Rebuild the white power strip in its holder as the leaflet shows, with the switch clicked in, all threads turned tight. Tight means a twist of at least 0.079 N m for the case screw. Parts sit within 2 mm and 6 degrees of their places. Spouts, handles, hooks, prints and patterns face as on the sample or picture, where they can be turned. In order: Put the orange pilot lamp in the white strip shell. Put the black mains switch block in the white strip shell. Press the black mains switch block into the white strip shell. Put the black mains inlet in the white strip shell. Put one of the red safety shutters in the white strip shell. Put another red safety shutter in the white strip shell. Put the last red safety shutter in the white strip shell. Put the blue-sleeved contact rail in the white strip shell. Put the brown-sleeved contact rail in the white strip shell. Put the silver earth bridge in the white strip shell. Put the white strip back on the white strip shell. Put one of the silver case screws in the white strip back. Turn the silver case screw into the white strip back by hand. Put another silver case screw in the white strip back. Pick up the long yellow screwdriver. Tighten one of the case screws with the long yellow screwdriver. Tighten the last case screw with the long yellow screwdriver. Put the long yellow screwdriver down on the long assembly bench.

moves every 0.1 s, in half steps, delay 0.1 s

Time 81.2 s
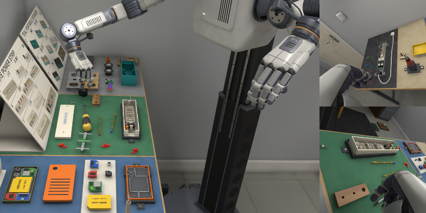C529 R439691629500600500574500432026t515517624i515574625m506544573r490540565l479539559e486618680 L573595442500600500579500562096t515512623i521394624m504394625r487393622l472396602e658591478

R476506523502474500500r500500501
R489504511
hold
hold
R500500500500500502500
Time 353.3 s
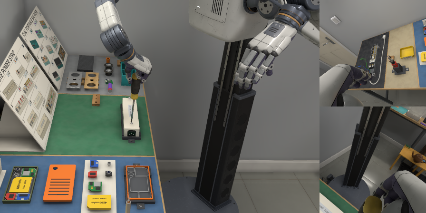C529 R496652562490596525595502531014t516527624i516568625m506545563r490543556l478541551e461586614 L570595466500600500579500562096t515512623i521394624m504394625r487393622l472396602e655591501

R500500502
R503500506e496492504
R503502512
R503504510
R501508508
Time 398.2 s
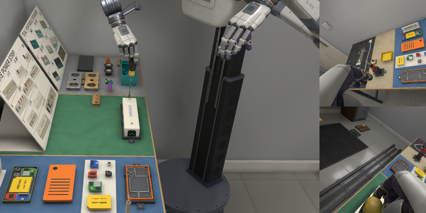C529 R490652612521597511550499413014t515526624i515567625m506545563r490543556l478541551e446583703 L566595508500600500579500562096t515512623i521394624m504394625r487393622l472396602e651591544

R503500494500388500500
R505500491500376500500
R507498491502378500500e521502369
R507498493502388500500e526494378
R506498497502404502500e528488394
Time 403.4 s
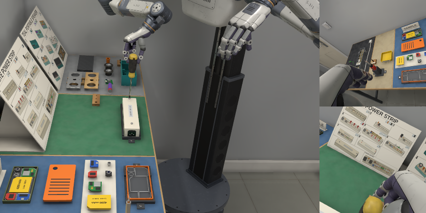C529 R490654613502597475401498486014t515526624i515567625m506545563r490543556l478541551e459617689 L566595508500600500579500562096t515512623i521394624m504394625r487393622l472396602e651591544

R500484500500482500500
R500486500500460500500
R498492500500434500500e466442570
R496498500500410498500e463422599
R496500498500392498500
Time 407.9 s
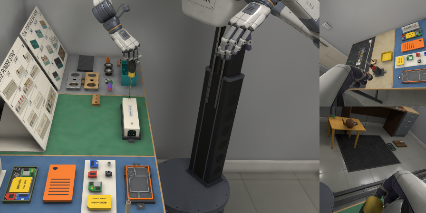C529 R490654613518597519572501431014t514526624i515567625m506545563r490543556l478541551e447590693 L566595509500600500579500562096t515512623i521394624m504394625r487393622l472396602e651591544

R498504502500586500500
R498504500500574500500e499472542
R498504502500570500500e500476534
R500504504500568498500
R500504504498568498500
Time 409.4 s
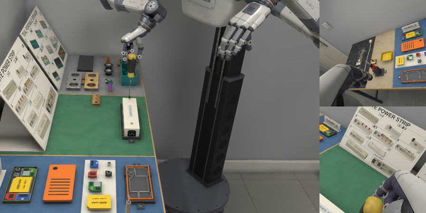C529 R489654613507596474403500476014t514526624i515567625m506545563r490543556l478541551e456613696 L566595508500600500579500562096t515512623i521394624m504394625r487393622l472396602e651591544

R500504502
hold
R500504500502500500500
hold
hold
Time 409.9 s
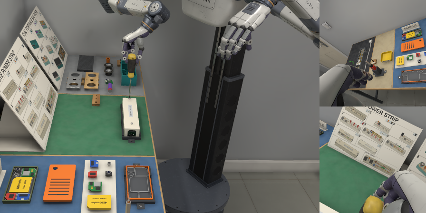C529 R489654613504596474401500485014t514526624i515567625m506545563r490543556l478541551e458616691 L566595509500600500579500562096t515512623i521394624m504394625r487393622l472396602e651591544

R500498500
R500492500500498500500
R498486500500488500500
R498484500500474500500
R498490498500448500500
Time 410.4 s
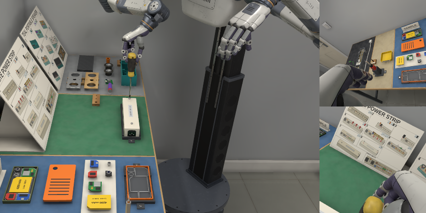C529 R489653613505596474402500481014t514526624i515567625m506545563r490543556l478541551e457615692 L565595508500600500579500562096t515512623i521394624m504394625r487393622l472396602e651591544

R500496496500422500500e469436578
R500500496500398500500
R500498496500386498500
R500498496500386498500e482414569
R499496494498394498500
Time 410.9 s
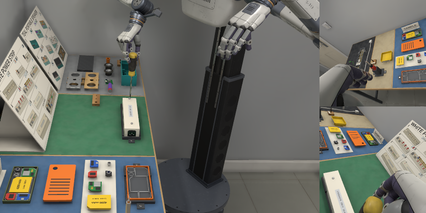C529 R490652613522597488448501415014t514526624i515567625m506545563r490543556l478541551e450596712 L565594509500600500579500562096t515512623i521394624m504394625r487393622l472396602e651591544

R501496492498406498500e480416498
R501498492498420498500e479418478
R499498492498430498500e484432464
R499498494498432498500
R497498494500430500500
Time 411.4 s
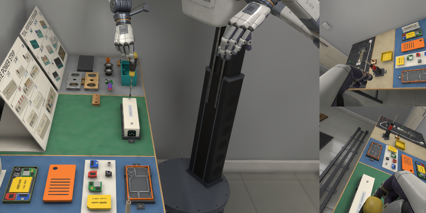C529 R490652612527596502507501400014t514526624i515567625m506545563r490543556l478541551e446582709 L565595508500600500579500562096t515512623i521394624m504394625r487393622l472396602e651591544

R502498496500428500500e500528464
R504498496500424500500e506562463
R506500497500416498500
R504500496500398498500
R505500493500384498500
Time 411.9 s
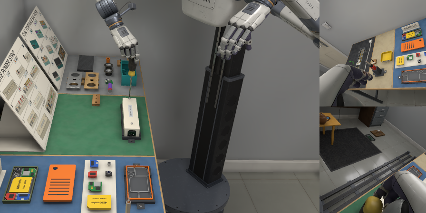C529 R490652612518596519571500430014t514526624i515567625m506545563r490543556l478541551e447589695 L565594509500600500579500562096t515512623i521394624m504394625r487393622l472396602e651591544

R507500493500374498500e519510369
R507500493500380500500e525498370
R506500497500392500500e529492384
R504500500500410502500
R502498500500436502500
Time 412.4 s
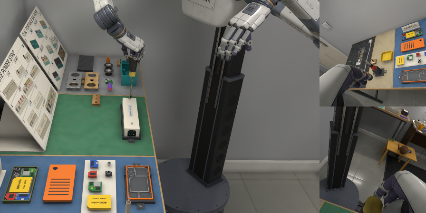C529 R491652611499596527600499509014t514526624i515567625m506545563r490543556l478541551e451590671 L566595508500600500579500562096t515512623i521394624m504394625r487393622l472396602e651591544

R500500500500464502500
R500500500500484500500
hold
hold
hold
R499500506
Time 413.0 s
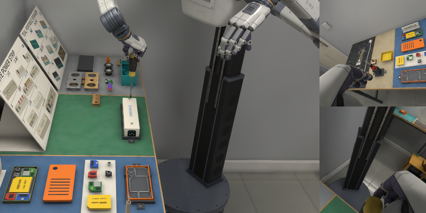C529 R491652610492596526595499532014t514526624i515567625m506545563r490543556l478541551e454589663 L565595508500600500579500562096t515512623i521394624m504394625r487393622l472396602e651591544

R497500510
R496502517
R496502517
R497506512
R499508506
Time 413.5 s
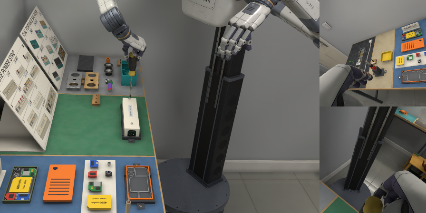C529 R490652613492596525595499532014t514526624i515567625m506545563r490543556l478541551e453590666 L565595508500600500579500562096t515512623i521394624m504394625r487393622l472396602e651591544

R500512500500502500500
R500512498500506500500
R500510498500520500500
R498504500500538500500e489500527
R498504500500564500500
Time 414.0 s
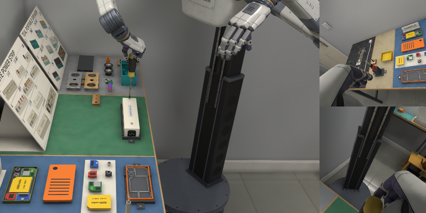C529 R490654613494596526597499524014t515526624i515567625m506545563r490543556l478541551e452591669 L566595508500600500579500562096t515512623i521394624m504394625r487393622l472396602e651591544

R496504500500588500500
R496504500500608500500e476506607
R494504503500620500500
R494504503500622500500e485488629
R496504502500620500500
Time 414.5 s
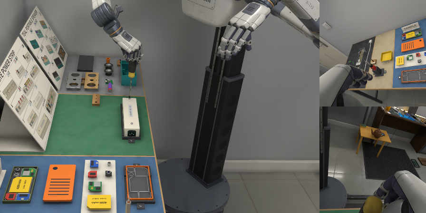C529 R490654613511596524590500456014t515526624i515567625m506545563r490543556l478541551e448591687 L565595508500600500579500562096t515512623i521394624m504394625r487393622l472396602e651591544

R496504502500606500500
R498504502498592500500
R498504502498582500500
R500504502500576498500
R500504504500574498500
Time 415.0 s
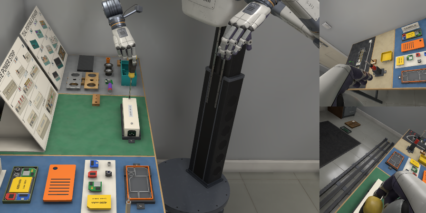C529 R490654613526596506521500402014t515526624i515567625m506545563r490543556l478541551e447586710 L566595508500600500579500562096t515512623i521394624m504394625r487393622l472396602e651591544

R500504504500574500500
R500504504500582500500
R500504502500592500500
R500504502500602500500
R498504502500612502500
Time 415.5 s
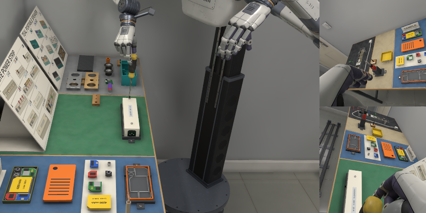C529 R490654613525596490463500407014t515526624i515567625m506545563r490543556l478541551e451596715 L566595509500600500579500562096t515512623i521394624m504394625r487393622l472396602e651591544

R498504500500616502500
R502504500500608502500e533590404
R502504500500590500500
R502502502500564502500
R500502502500540502500
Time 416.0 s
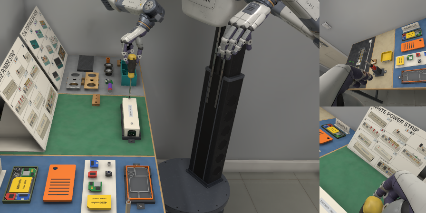C529 R489654613507596473404500473014t515526624i515567625m506545563r490543556l478541551e459619696 L566595508500600500579500562096t515512623i521394624m504394625r487393622l472396602e651591544

R500502502502520500500
hold
hold
hold
R500498500
R500492500500498500500
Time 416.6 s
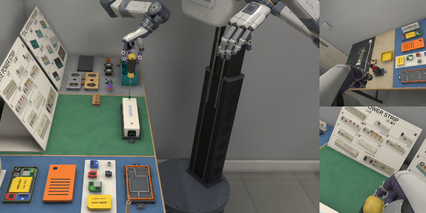C529 R489654613504596473401500486014t515526624i515567625m506545563r490543556l478541551e461621693 L566595508500600500579500562096t515512623i521394624m504394625r487393622l472396602e651591544

R500486500500488500500
R500484498500474500500
R500490498500448500500e468452552
R500496496498422500500e463432579
R498498496498398500500
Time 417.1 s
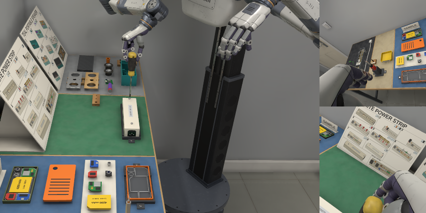C529 R490652613510596475407500463014t515526624i515567625m506545563r490543556l478541551e456613701 L566595508500600500579500562096t515512623i521394624m504394625r487393622l472396602e651591544

R500498496500384500500
R500498496500386498500e474408569
R500498496498394498500
R499496494498404498500e476418505
R499496492498414498500e476424481
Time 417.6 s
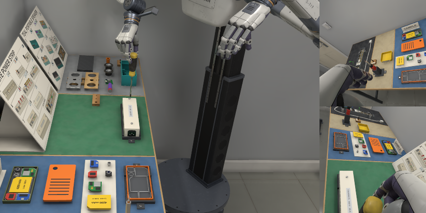C529 R490652613525596492470500405014t515526624i515567625m506545563r490543556l478541551e450593714 L565594509500600500579500562096t515512623i521394624m504394625r487393622l472396602e651591544

R499498492498424498500e480440466
R497498494498428498500
R500498496500426498500
R502498496500422500500e499524454
R503498494500416498500e505552443
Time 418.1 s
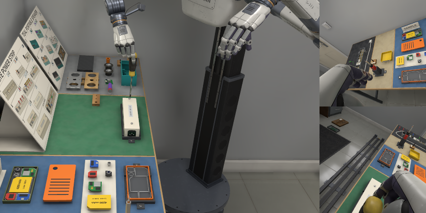C529 R490652612526596509533500405014t515526624i515567625m506545563r490543556l478541551e447586705 L565595508500600500579500562096t515512623i521394624m504394625r487393622l472396602e651591544

R505500493500402498500
R505500493500388498500
R505500493500380500500e513510372
R505500493500376500500
R505498495500384500500e526490374
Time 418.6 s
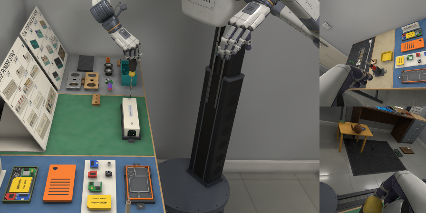C529 R490652611511596525593499464014t515526624i515567625m506545563r490543556l478541551e450593680 L565594508500600500579500562096t515512623i521394624m504394625r487393622l472396602e651591544

R506498497500400500500e526478392
R502498500500424500500
R500500500500450502500
R500502500500476502500
R500500500
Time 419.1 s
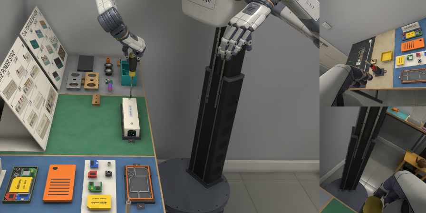C529 R491652611493596527596499529014t515526624i515567625m506545563r490543556l478541551e454591663 L566595508500600500579500562096t515512623i521394624m504394625r487393622l472396602e651591544

hold
R498500500500500500500
R500500500
hold
R500500502
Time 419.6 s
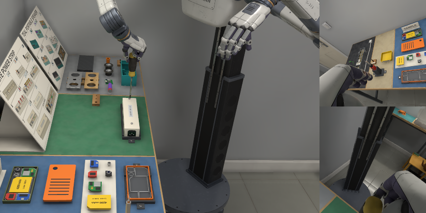C529 R490652611493596527595499531014t515526624i515567625m506545563r490543556l478541551e454591663 L565595508500600500579500562096t515512623i521394624m504394625r487393622l472396602e651591544

R497500508
R495502513
R496504515
R499508510
R498512504
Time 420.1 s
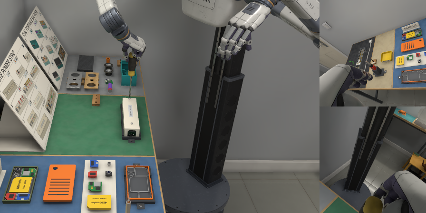C529 R490652613493596527595499531014t515526624i515567625m506545563r490543556l478541551e454591665 L565595508500600500579500562096t515512623i521394624m504394625r487393622l472396602e651591544

R500512500500502500500
R500510500500506500500
R500506500500516500500e495498511
R498504500500530500500
R496504500500542500500
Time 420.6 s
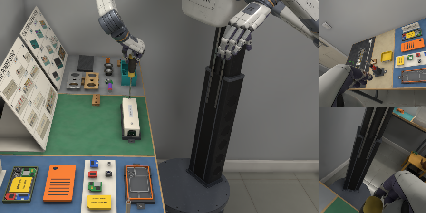C529 R490654613494596527597499525014t515526624i515567625m506545563r490543556l478541551e453591667 L566595508500600500579500562096t515512623i521394624m504394625r487393622l472396602e651591544

R496504500500554500500
R496502500500560500500
R496502500500564500500e483502564
R496502502500564500500
R496502502500562498500
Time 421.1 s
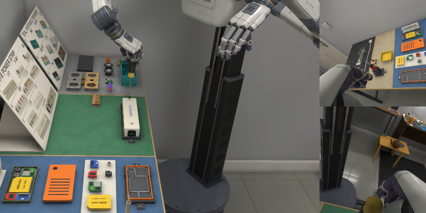C529 R490654613506596527598499479014t515526624i515567625m506545563r490543556l478541551e449592681 L566595509500600500579500562096t515512623i521394624m504394625r487393622l472396602e651591544

R496504502500562498500
R498502502500562500500e492494567
R498502502500564500500
R498502502500564500500
R496504502500564500500
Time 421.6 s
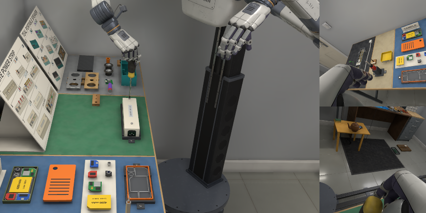C529 R490655613519596520575499433014t515526624i515567625m506545563r490543556l478541551e447592697 L566595508500600500579500562096t515512623i521394624m504394625r487393622l472396602e651591544

R496504504500562500500e499484559
R498504504500562500500
R498504504500562500500
R500504504500562500500
R498504504500562500500
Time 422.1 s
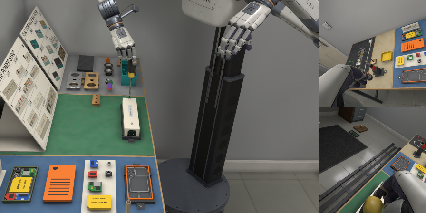C529 R489655613527596508532499405014t515526624i515567625m506545563r490543556l478541551e447588709 L566595509500600500579500562096t515512623i521394624m504394625r487393622l472396602e651591544

R500504504500564500500
R500504504500564500500
R502504504500562502500
R500504502500562502500
R498504502500564502500
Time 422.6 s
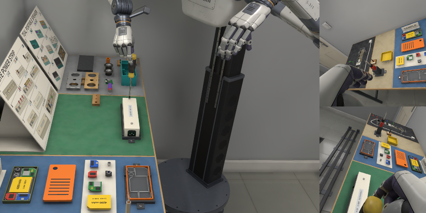C529 R490655613527596494481499402014t515526624i515567625m506545563r490543556l478541551e450593716 L566595509500600500579500562096t515512623i521394624m504394625r487393622l472396602e651591544

R498504502500564500500
R500504502500564500500e514550484
R502504502500564500500
R502502502500564502500
R502502502500564500500
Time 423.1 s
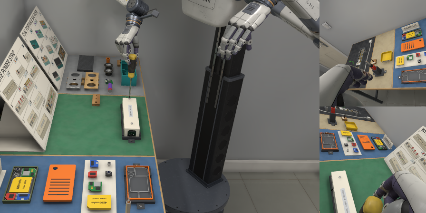C529 R489655614521596482438499421014t515526624i515567625m506545563r490543556l478541551e453603715 L566595509500600500579500562096t515512623i521394624m504394625r487393622l472396602e651591544

R502502500502564500500e517554442
R502502500502564500500
R502502500502560502500
R502504502500556502500
R502502502502546502500e522538447
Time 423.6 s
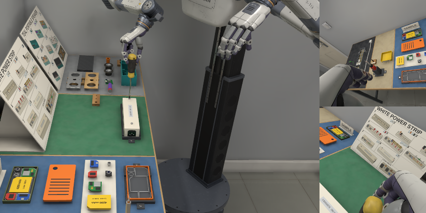C529 R489655614509596473406499466014t515526624i515567625m506545563r490543556l478541551e459618700 L565595508500600500579500562096t515512623i521394624m504394625r487393622l472396602e651591544

R502502502502532500500
R500502500502520500500
hold
hold
hold
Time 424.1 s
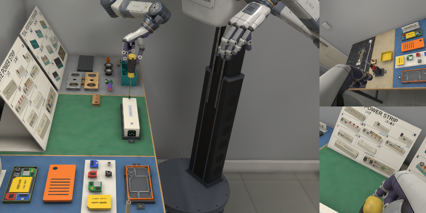C529 R489655614503596472401499486014t515526624i515567625m506545563r490543556l478541551e461622694 L566595508500600500579500562096t515512623i521394624m504394625r487393622l472396602e651591544

R500496500
R500492500500498500500
R500486498500488500500
R498486498500474500500
R498488498500446500500e468450554
R496496496500422500500e461430581
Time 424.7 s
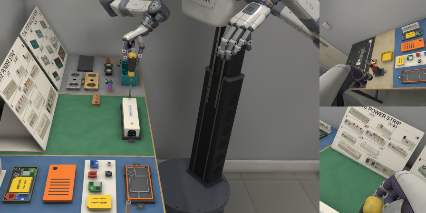C529 R489652613506596473403499475014t515526624i515567625m506545563r490543556l478541551e458617699 L566595508500600500579500562096t515512623i521394624m504394625r487393622l472396602e651591544

R496498496500398500500t501525492i504475491
R497500494500386500500
R499498494500386500500e474408568
R499498494498396498500
R499496492498404498500e474412501
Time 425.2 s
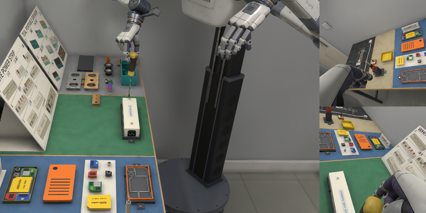C529 R490653613523596488454500411014t514526624i515567625m506545563r490543556l478541551e451597715 L565594509500600500579500562096t515512623i521394624m504394625r487393622l472396602e651591544

R497496492498414498500e475420477
R497496492500422498500
R499500492500426498500
R499498492500424500500
R503498494498422500500e500530452
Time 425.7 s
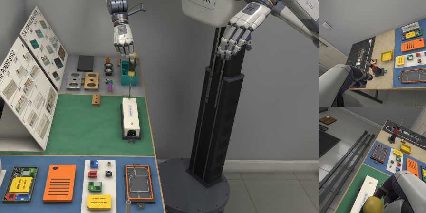C529 R490652612527596504515500401014t514526624i515567625m506545563r490543556l478541551e447585710 L565595508500600500579500562096t515512623i521394624m504394625r487393622l472396602e651591543

R505498493498416498500e506552445
R507500495500404498500
R505500493500388500500
R505498493500376500500
R507500493500376500500e522502363
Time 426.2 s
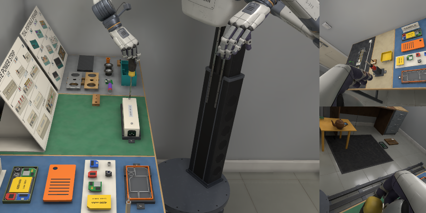C529 R490652611516596523584499446014t514526624i515567625m506545563r490543556l478541551e449593686 L565594509500600500579500562096t515512623i521394624m504394625r487393622l472396602e651591544

R507498495500386500500e526492376
R506498497500400502500e526478394
R504500500500426502500t503525492
R500500500500450502500
R500502502500476500500
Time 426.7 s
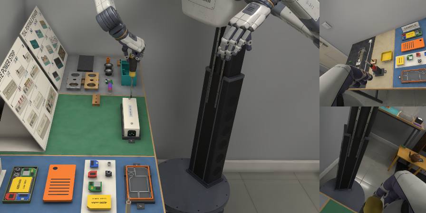C529 R491652610495596527597498524014t514526624i515567625m506545563r490543556l478541551e454591664 L566595508500600500579500562096t515512623i521394624m504394625r487393622l472396602e651591544

hold
hold
R500500500500500502500
hold
hold
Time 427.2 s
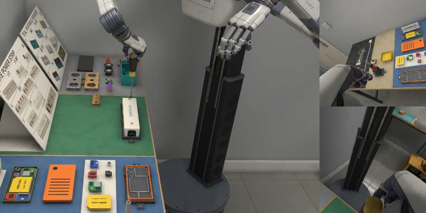C529 R491652611492596526595499531014t514526624i515567625m506545563r490543556l478541551e455591663 L565595508500600500579500562096t515512623i521394624m504394625r487393622l472396602e651591544

R496500504
R495500509e495492507
R492500515
R494502515
R495506511
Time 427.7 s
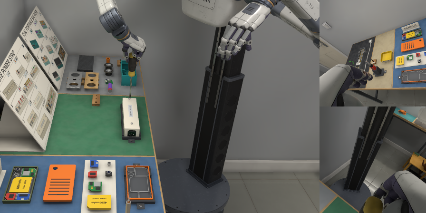C529 R490652613492596526595499531014t514526624i515567625m506545563r490543556l478541551e453590665 L565595508500600500579500562096t515512623i521394624m504394625r487393622l472396602e651591544

R498510504t504525492i504476491
R500512502
R500512500500502500500
R500508500500512500500
R498504500500522500500
